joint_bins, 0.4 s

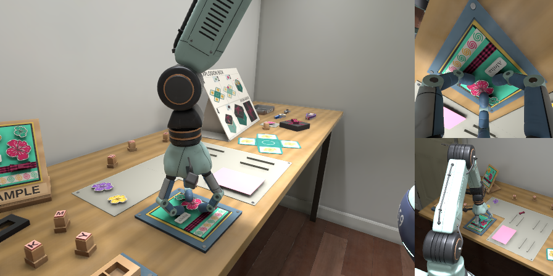R joints -13 42 103 -9 31 18, 459 100 8, -3 -6 -100, 100 5 -4, 33, tips 0 -26 133, 21 12 133, -20 12 131. Torso joints 286. Base. Camera 247 502 308, 38 -87 -31, -91 -41 2

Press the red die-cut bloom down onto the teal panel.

128 128 128 128 128 128 64 128 129 128 128 128 128 127 128 129 128 128 128 128
